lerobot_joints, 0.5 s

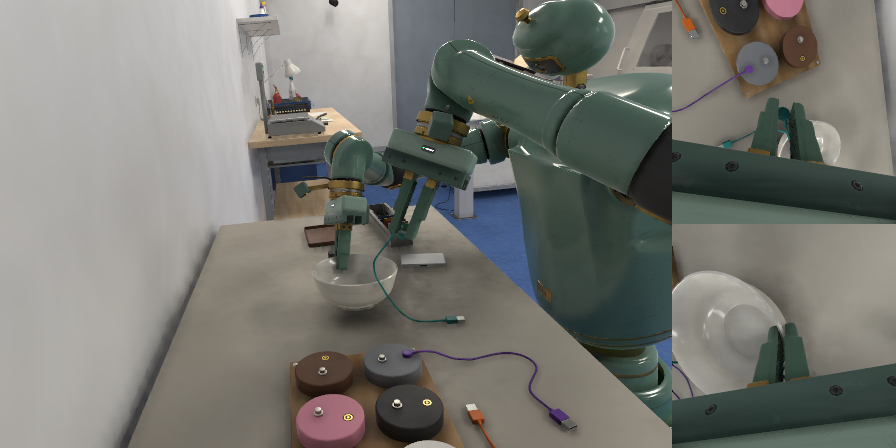R joints 89 14 -65 88 -141 105 22, 577 28 68, 18 37 -91, 25 -92 -32, 4. L joints 123 55 -80 121 -139 128 77, 505 255 205, 42 12 -90, 79 -54 29, 13. Torso joints 208. Camera 640 867 419, -7 -95 -31, -99 10 -8
{"right_j1.pos": 89.2, "right_j2.pos": 13.8, "right_j3.pos": -64.6, "right_j4.pos": 88.2, "right_j5.pos": -141.1, "right_j6.pos": 104.6, "right_j7.pos": 22.1, "right_grip.pos": 3, "left_j1.pos": 123.4, "left_j2.pos": 54.6, "left_j3.pos": -80.3, "left_j4.pos": 121.1, "left_j5.pos": -139.2, "left_j6.pos": 128.3, "left_j7.pos": 76.6, "left_grip.pos": 12, "t1.pos": 207.5}

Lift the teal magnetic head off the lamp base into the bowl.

{"right_j1.pos": 90.5, "right_j2.pos": 5.9, "right_j3.pos": -67.5, "right_j4.pos": 80.2, "right_j5.pos": -142.6, "right_j6.pos": 103.3, "right_j7.pos": 23.2, "right_grip.pos": 0, "left_j1.pos": 132.3, "left_j2.pos": 53.7, "left_j3.pos": -66.5, "left_j4.pos": 127.6, "left_j5.pos": -129.1, "left_j6.pos": 137.5, "left_j7.pos": 86.9, "left_grip.pos": 0, "t1.pos": 207.6}
